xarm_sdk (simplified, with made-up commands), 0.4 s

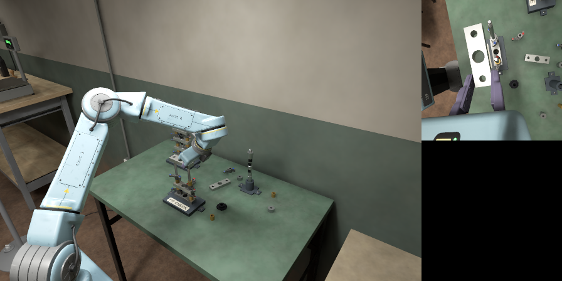R 583 31 229, 1 57 -82, 100 0 1, 30. Base. Camera -26 -592 767, 67 58 -47, 63 -77 -5
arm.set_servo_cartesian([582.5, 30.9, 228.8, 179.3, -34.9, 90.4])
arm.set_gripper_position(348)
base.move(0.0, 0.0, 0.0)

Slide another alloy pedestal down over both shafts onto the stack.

arm.set_servo_cartesian([586.2, 39.8, 221.6, 179.2, -35.1, 90.5])
arm.set_gripper_position(11)
base.move(-0.2, 0.0, 0.0)
